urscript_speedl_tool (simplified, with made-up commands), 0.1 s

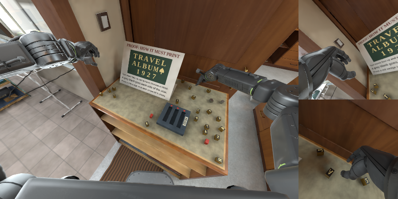R 350 473 558, -22 97 13, 50 0 86, 18, tips 13 18 104, 12 61 105, 5 37 62, -8 34 56, -18 33 50. L -239 225 424, 3 88 47, -4 47 -88, 31, tips 13 -18 104, 18 -61 105, 3 -61 105, -10 -62 102, -23 -64 92. Base. Camera 541, 0 76 65, 100 0 0

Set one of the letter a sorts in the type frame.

right: speedl(in_tool([0.052, -0.058, 0.035, -0.06, -0.02, 0.25]), a=5)
right: rq_move(196)
right: set_thumb([0.000, 0.000, 0.000])
right: set_index([0.000, 0.000, 0.000])
right: set_middle([0.000, 0.000, 0.000])
right: set_ring([0.000, 0.000, 0.000])
right: set_little([0.000, 0.000, 0.000])
left: speedl(in_tool([0.000, 0.000, 0.000, 0.00, 0.00, 0.00]), a=5)
left: rq_move(157)
left: set_thumb([0.000, 0.000, 0.000])
left: set_index([0.000, 0.000, 0.000])
left: set_middle([0.000, 0.000, 0.000])
left: set_ring([0.000, 0.000, 0.000])
left: set_little([0.000, 0.000, 0.000])
set_base([0.000, 0.000, 0.00])
